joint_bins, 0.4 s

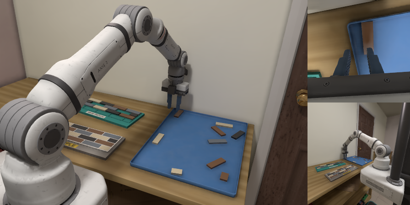R joints 7 59 65 0 56 -3, 747 -84 47, 0 0 -100, -7 -100 0, 31. Torso joints 548. Base. Camera -263 -399 549, 84 34 -42, 39 -92 4

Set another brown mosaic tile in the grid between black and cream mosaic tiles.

133 139 106 127 140 122 71 128 128 128 128
